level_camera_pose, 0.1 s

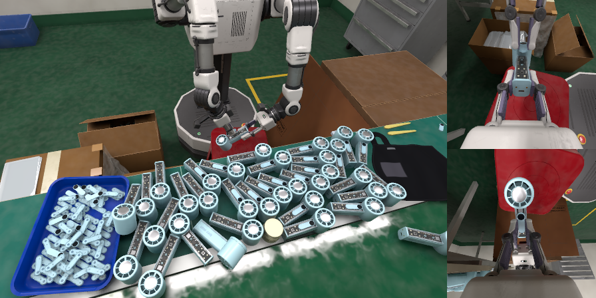R 69 718 624, 43 89 13, -29 0 96, 13. L 127 756 641, -80 54 -26, -31 0 95, 26. Camera 1398, 5 80 59, 100 -6 0
R517680406543589513471500596013 L532689410420554474469500595026

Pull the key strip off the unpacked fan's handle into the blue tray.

R515675405543590513471500596000 L532689410420554474469500595017
